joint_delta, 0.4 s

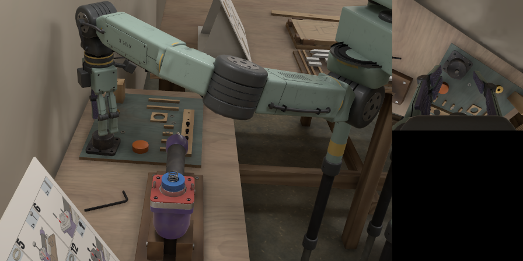R joints -21 107 89 85 73 93 105, 742 -222 85, 0 0 -100, 18 -98 0, 68. Torso joints 580. Camera 898 758 666, -32 -79 -52, -94 34 6

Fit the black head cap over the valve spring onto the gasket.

R495481516518517479493500
